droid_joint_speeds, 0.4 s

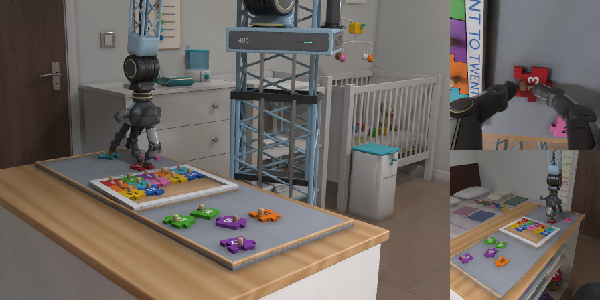R joints 27 57 -10 122 84 9 2, 456 -293 48, 0 0 -100, -47 -88 0, 22, tips 0 -24 176, 30 125 157, 0 21 178, -30 125 156. Torso joints 766. Base. Camera 1973 452 480, -93 -29 -24, -30 95 1

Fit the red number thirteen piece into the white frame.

[0.03, 0.02, 0.03, -0.02, 0.05, -0.03, -0.07, 0.94, 0.000, 0.018, 0.000, 0.000, 0.000, 0.000, 0.000, -0.016, 0.000, 0.000, 0.000, 0.000, 0.000, 0.000, 0.000, 0.000]
